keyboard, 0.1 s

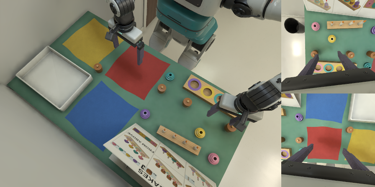R -54 650 449, 0 100 0, -77 0 64, 128. L 329 691 166, -1 100 0, -92 -1 38, 83. Base. Camera 1590, 0 93 37, 100 0 0

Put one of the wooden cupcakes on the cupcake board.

L> d9 f2 s3 q4 x16
